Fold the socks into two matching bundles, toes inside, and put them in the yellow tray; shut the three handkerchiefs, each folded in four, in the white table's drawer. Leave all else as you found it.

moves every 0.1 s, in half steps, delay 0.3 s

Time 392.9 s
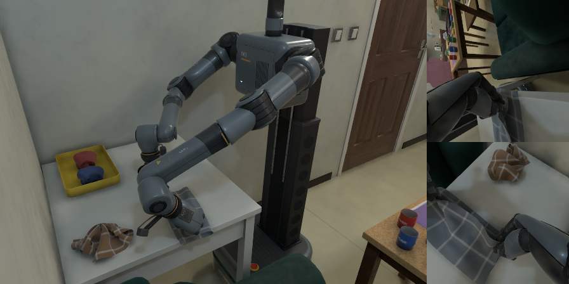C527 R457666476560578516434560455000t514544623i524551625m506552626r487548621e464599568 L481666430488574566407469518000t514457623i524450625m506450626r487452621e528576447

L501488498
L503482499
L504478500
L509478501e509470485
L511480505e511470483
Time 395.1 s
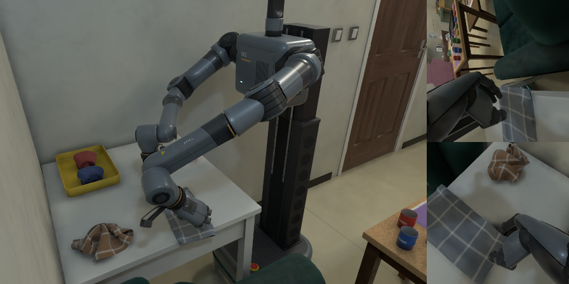C527 R457666477560578516434560455029t517524623i526569625m506569624r486565621e464599568 L484659431489574566406470518029t517476623i526430624m506430624r486433621e533567441

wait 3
R494492499 L500494496
R488484497 L500486488
R482476496 L502476482
R478470494 L505470480499500502500
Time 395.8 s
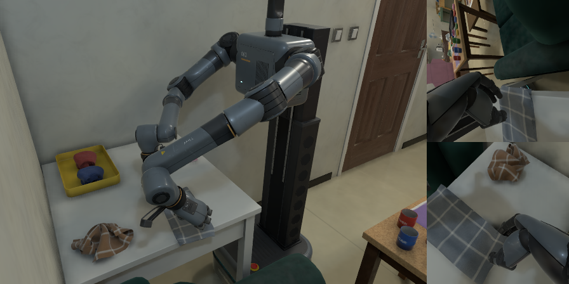C527 R457666476560578516434560455027t517525623i525568625m506568625r486568621e464599568 L484659431489574566406470518027t517475623i525432624m506432624r486432621e533567441

R478464494496498507500 L507466481492508505500
R484460492492496514500 L508466484489516507500
R485460493489496517500e483486520 L510464487485520509500
R487462494488496516500e483486520 L511466490485522509500
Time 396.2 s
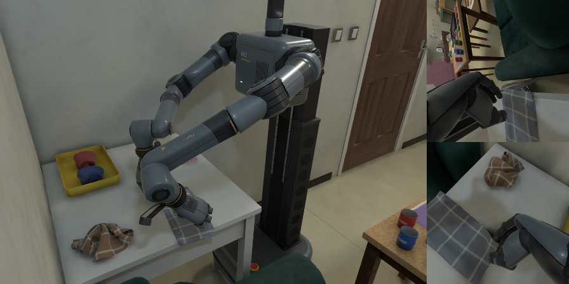C527 R453660475559579516434559455027t517525623i525568625m506568625r486568621e463596567 L485654426489575565407469519027t517475623i525432624m506432624r486432621e534565440

R491468495490496513500 L509472494488518509500
R495478497492498509500 L508480495490512505500
R497490498 L504490498494506501500
hold
